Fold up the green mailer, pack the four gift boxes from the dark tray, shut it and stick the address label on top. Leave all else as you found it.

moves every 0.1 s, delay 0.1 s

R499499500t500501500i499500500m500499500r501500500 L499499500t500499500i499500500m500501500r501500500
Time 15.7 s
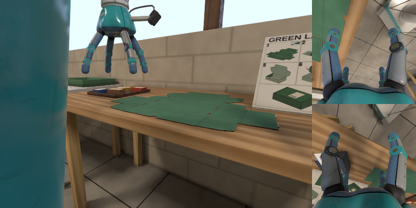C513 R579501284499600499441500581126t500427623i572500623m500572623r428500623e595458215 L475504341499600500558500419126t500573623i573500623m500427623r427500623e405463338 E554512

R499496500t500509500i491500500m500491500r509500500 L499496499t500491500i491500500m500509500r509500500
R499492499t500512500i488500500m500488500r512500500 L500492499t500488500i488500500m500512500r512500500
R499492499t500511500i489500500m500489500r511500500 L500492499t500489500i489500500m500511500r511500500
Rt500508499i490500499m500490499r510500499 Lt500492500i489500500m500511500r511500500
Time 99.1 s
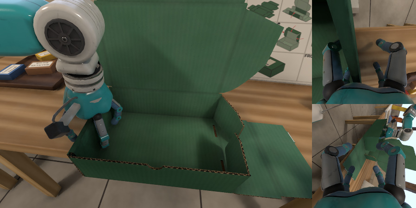C542 R568558256415539535502435576075t500456623i545500623m500544623r456500623e637498185 L465570300486599503419490442075t500544623i544500623m500456623r456500623e400510289 E507542

R514520476502505504500e485510471 Lm500500501
R505508490e493505489
R500501500
hold
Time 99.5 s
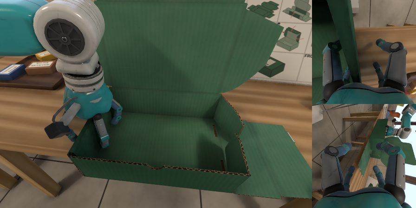C542 R573565248415534541509433574075t500456623i544500623m500544623r456500623e631502172 L465570300486599503419490442075t500544623i544500623m500456623r456500623e400510289 E507542

hold
Li501500501
R499498505499499499500t500506500i494500500m500494500r506500500
R499493515498497497500t500512500i488500500m500488500r512500500
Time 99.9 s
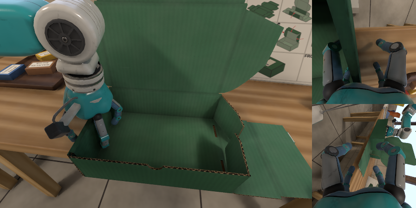C542 R572565248415534540509434574075t500456623i544500623m500544623r456500623e631502172 L465570300486599503419490442075t500544623i544500623m500456623r456500623e400510289 E507542

R499488525498496495500t500512500i488500500m500488500r512500500
R499486529498495494500t500512500i488500500m500488500r512500500
R498485529498495494500t500513500i487500500m500488500r513500500
R498485528498494494500t500512500i487500500m500488500r513500500
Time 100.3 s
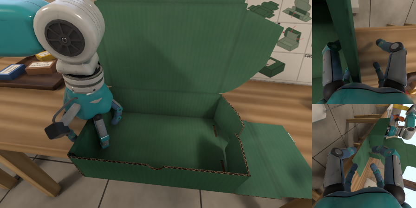C542 R572561258415541534499435576047t500470623i531500624m500531623r469500623e636499182 L465570300486599503419491442075t500544623i544500623m500456623r456500623e400510289 E507542

R498486528498494494500t500513500i487500500m500487500r513500500
R498486528498495494500t500511500i487500500m500487500r513500500 Li502500502
R498486528498495494500t500507497i489500496m500489496r511500496e506491533
R498487529497495494500t500502499i497500499m500498499r503500499e504493534
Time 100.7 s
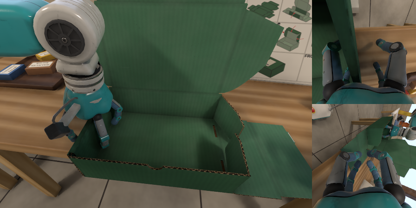C542 R571555269417550525487438578018t500485624i517500624m500517624r483500624e640495196 L465570300486599503419491442075t500544623i544500623m500456623r456500623e400510289 E507542

R497489530497495494500t500506498i490500496m500491496r509500496e502497532
R496493530498496494500t500516492i478500487m500478487r522500487e499502531
R495496530499497494500t500498501i502500501m500502501r498500501
R494499530499498494500t500495503i506500504m500505504r494500504
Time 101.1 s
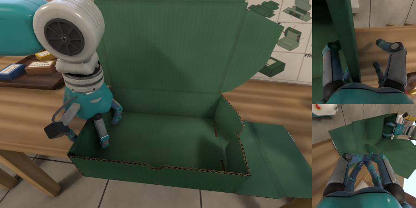C542 R570551282421558518476443578001t500493620i506500619m500507619r494500619e641494210 L465570300486599503419491442075t500544623i544500623m500456623r456500623e400510289 E507542

R494502530499499494500t500495503i506500504r494500504
R493503529499499495500m500502502
R492503529499499495500
R489505528499499495500
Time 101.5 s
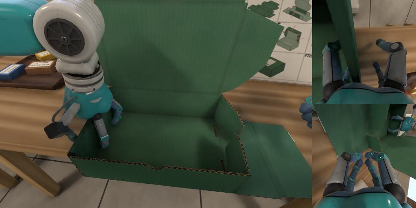C542 R568553294425564515470446579012t500487623i512500623m500513623r487500623e638497223 L465570300486599503419490442075t500544623i544500623m500456623r456500623e400510289 E507542

R486508525499500495500
R484510522499501496500
R482511520499501496500
R478512516499501495500
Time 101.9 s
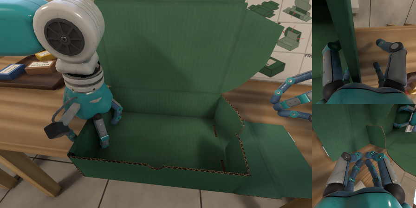C542 R562557305430569515466449579012t500487623i513500623m500513623r487500623e633501234 L465570300486599503419490442075t500544623i544500623m500456623r456500623e400510289 E507542

R473513508499501495500e487505520
R467511491499502496500e493503511 Lm500501501
R462508478499504497500e496504504
R458504475500508499500
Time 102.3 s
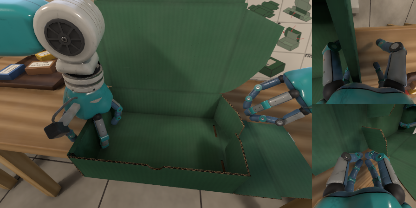C542 R550562304435574515465453581012t500487623i513500623m500513623r487500623e628504242 L465570300486599503419490442075t500544623i544500623m500456623r456500623e400510289 E507542

R461500481500510500500
R477499490
Li503500502
hold
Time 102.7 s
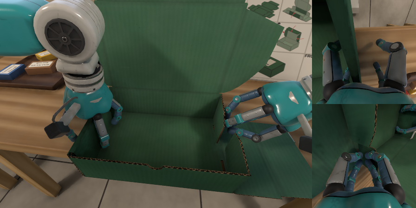C542 R537563298437575522473453584012t500487623i512500623m500513623r487500623e626508243 L465570300486599503419490442075t500544623i544500623m500456623r456500623e400510289 E507542

hold
hold
R482500503500508500500
R465500508500515500500
